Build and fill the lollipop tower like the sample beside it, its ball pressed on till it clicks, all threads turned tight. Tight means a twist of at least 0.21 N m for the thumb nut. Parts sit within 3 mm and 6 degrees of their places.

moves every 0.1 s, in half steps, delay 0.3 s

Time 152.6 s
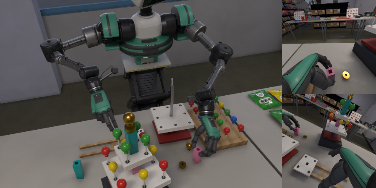C534 R457656433525597506519502402096t515491624i523601626m506603625r491541566l478539559e381607515 L544673404453584471448500585033t515477624i524430625m506429625r490460566l478461560e591626516

Lt499500500i500501500m500504500
Li500499500m500504500
Lt501492498i500504499m500502499r500500499l501500499
L500498500t502482496i499508498m500504498r500500497l501500497
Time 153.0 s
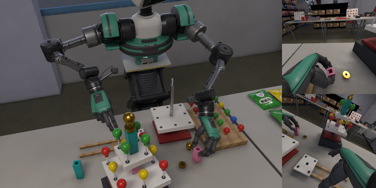C534 R457656433525597506519502402096t515491624i523601626m506603625r491541566l478539559e381607515 L544674404453584471448501585024t515474625i524435626m506434625r490460566l478461560e591626516

L500480500t502476492i498512496m500508496
L499458502t502478493m500509496r500500497l501500497
L497434508500502500500i498512496m499510496r500500497e518472499
L493418515500506500500r500500497l501500498e524464501
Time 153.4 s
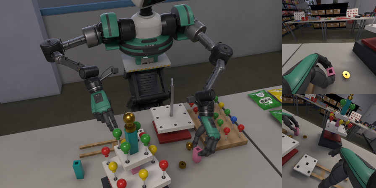C534 R457656433525597506519502402096t515491624i523601626m506603625r491541566l478539559e381607515 L544674404454584471448501585022t515472624i524436625m506435625r490460565l479461558e591626516

L486410527500510500500r500500497l500500498e528464507
L480410538502512501500e528466512
L478410544502514501500r500499497l500500498e528468512
L478412547500516500500e526468513
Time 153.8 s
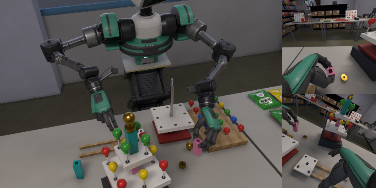C534 R457656433525597507519502402096t515491624i523601626m506603625r491541566l478539559e380607515 L543661406453583471449501586021t515471624i523436625m506435625r490460561l479461555e595621516

L477414548500518500500e523470513
L477410545500516500500r500499498l500499499e518468509
L477414545502516501500e515468507
L475412547502516501500
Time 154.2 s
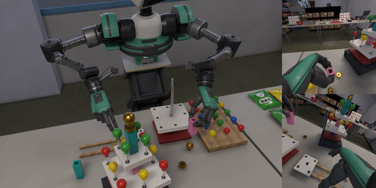C534 R457656433525597507519502402096t515491624i523601626m506603625r491541566l478539559e381607515 L538642415450584476458501591021t515471624i523436625m505435625r490459558l479461553e601614519

L478412547500516500500r499498499l500499499
L477412545500516500500
L477414545500516500500
L479422542500516500500
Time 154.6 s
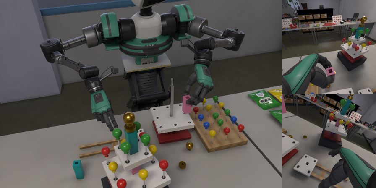C534 R457656433525597506519502402096t515491624i523601626m506603625r491541566l478539559e381607515 L533622426448583482469501595021t515471624i523436625m505435625r490459556l479460552e605607521

L484438533502512501500e500470500
L487454523502508501500
L493476512
L496492505500502500500
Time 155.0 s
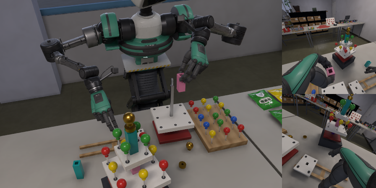C534 R457656433525597506519502402096t515491624i523601626m506603625r491541566l478539559e381607515 L528604436446584488480502598021t515471624i523436625m505435625r490457556l478459551e605601521

L500498500
hold
hold
hold
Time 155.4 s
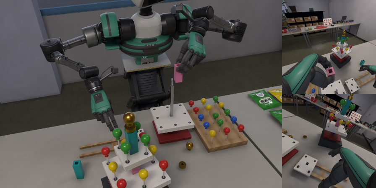C534 R457656433525597506519502402096t515491624i523601626m506603625r491541566l478539559e381607515 L526598439446584490484501599021t515471624i523436625m505435625r490457556l478459551e605597521

L492500519
L485500539
L483502548500498503500
L484506546
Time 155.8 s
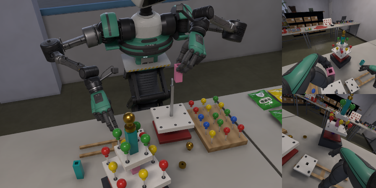C534 R457656433525597506519502402096t515491624i523601626m506603625r491541566l478539559e381607515 L526598439446583490484501599021t515471624i523436625m505435625r490457556l478459551e605597521

L489514530
L497522510
L499526502
L500528500
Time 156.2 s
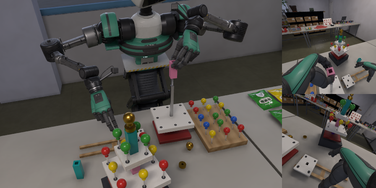C534 R457656433525597506519502402096t515491624i523601626m506603625r491541566l478539559e381607515 L523599449445583490483501599021t515471624i523436625m505435625r490457556l478459551e608598523

L500530500
L500530500
L500532500
L502528501
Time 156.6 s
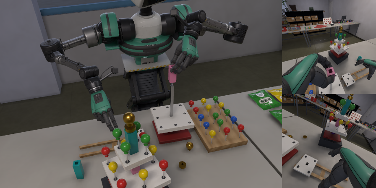C534 R457656433525597506519502402096t515491624i523601626m506603625r491541566l478539559e381607515 L523605449445583490483501599021t515471624i523436625m505435625r490457556l478459551e609601525

L499518502e506502505
hold
hold
hold
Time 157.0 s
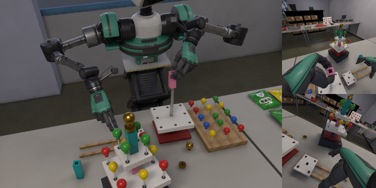C534 R457656433525597506519502402096t515491624i523601626m506603625r491541566l478539559e381607515 L523612449445583490483501599021t515471624i523436625m505435625r490457556l478459551e610604526

L502498501
hold
L500510500
L499530502
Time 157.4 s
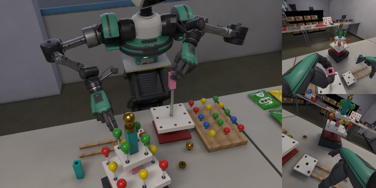C534 R457656433525597506519502402096t515491624i523601626m506603625r491541566l478539559e380607515 L522612449445583490483501599021t515471624i523436625m505435625r490457556l478459551e610604526

L500552503
L502568501
L500578500
L499580502
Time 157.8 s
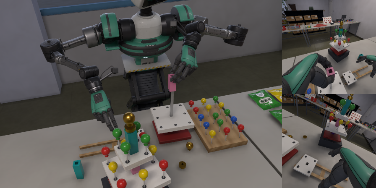C534 R457656433525597506519502402096t515491624i523601626m506603625r491541566l478539559e380607515 L522615449445583490483501599020t515471624i523436625m505435625r490457556l478459551e610605527

L500578503e503526515
L502574501e503522512
L500564500
L499556502
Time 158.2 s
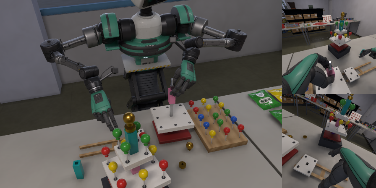C534 R457656433525597506519502402096t515491624i523601626m506603625r491541566l478539559e380607515 L522633449445583490483501599020t515471624i523436625m505435625r490457556l478459551e611612529

L499542502
L502532501
L502520501
hold
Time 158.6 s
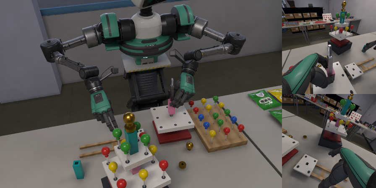C534 R457656433525597506519502402096t515491624i523601626m506603625r491541566l478539559e380607515 L522647449445583490483501599020t515471624i523436625m505435625r490457556l478459551e611617532

L499502502
hold
hold
R517512501501498496500 Lt501489497i499506498m500505498
R539526503503498490500 L499502502500498500500t499500500i500501500m500501500
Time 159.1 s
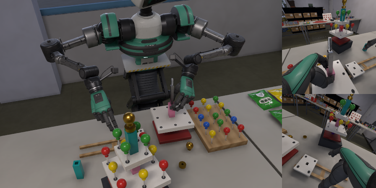C534 R457656433525597506519502402096t515491624i523601626m506603625r491541566l478539559e380607515 L522650449445583489483501599020t515471624i523436625m505435625r490457556l478459551e611619533

R557540505504500485500 Lt500501500i500499500m500499500
R570550505503500480500e520526475 L502500501502502501500t500501500i500499500m500499500
R572558506503498480500 L519490505t500502500i500498500m500498500
R562558506504498482500 L541476507t500503500i500498500m500498500
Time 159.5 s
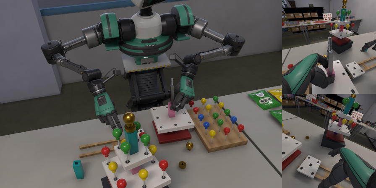C534 R463660434530595508520502402096t515491624i523601626m506603625r491541566l478539559e382609513 L522650449445583489482501598023t515473624i523435626m506435625r490457556l478459551e611620533

R539552506502500488500 L567468512500500497500t500508500i500491500m500492500r500501504l500500502
R516542502499500494500 L587468516499500494500t500509500i500490500m500491500l500501503
R504524501 L596472515502498491500r500502507l501502506
L598474514503498487500m501496500r500500504e529462554
